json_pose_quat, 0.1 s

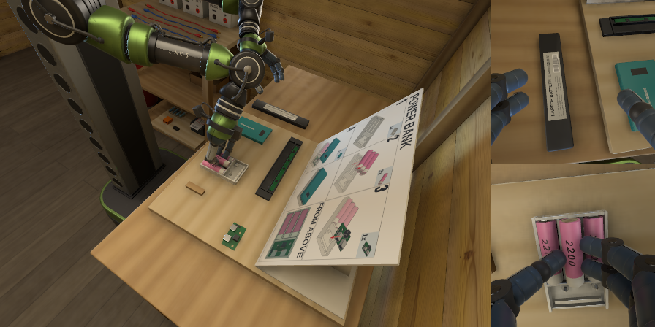R 460 -106 53, -10 0 -99, 0 100 0, 12, tips 0 -15 145, 12 14 146, -12 14 146. L 457 190 120, 69 -14 -71, -21 -98 0, 80, tips 0 49 145, 12 -48 146, -12 -48 147. Base. Camera 695 -467 555, -25 58 -77, 87 48 8
{"right": {"position": [0.460, -0.106, 0.053], "rotation": [0.052, 0.000, -0.999, -0.001], "gripper": 0.012, "thumb": [0.000, -0.015, 0.145], "index": [0.012, 0.014, 0.146], "middle": [-0.012, 0.014, 0.146]}, "left": {"position": [0.457, 0.190, 0.120], "rotation": [0.039, 0.919, -0.096, 0.381], "gripper": 0.080, "thumb": [0.000, 0.049, 0.145], "index": [0.012, -0.048, 0.146], "middle": [-0.012, -0.048, 0.147]}, "base": [0.000, 0.000, 0.000]}

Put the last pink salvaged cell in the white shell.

{"right": {"position": [0.462, -0.106, 0.051], "rotation": [0.030, 0.000, -1.000, 0.002], "gripper": 0.001, "thumb": [0.000, -0.010, 0.144], "index": [0.012, 0.010, 0.145], "middle": [-0.012, 0.011, 0.145]}}
